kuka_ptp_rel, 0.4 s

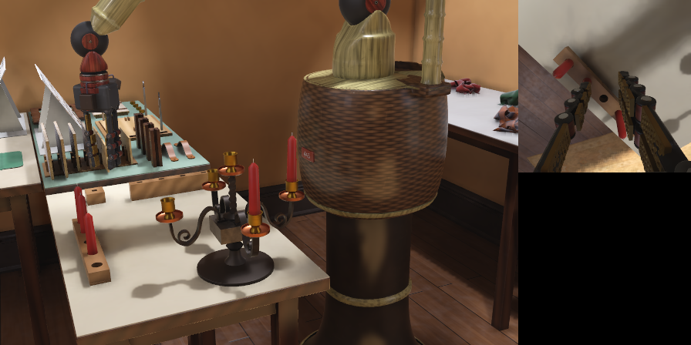R joints 9 38 30 69 1 43 -57, 703 -102 964, 0 1 -100, -74 67 1, 37. Torso joints 365. Base. Camera 958 1289 1378, -41 -86 -32, -90 44 -3

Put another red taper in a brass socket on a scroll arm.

PTP_REL {A1 2.82, A2 11.85, A3 -5.04, A4 -11.78, A5 -0.20, A6 5.36, A7 -2.65}
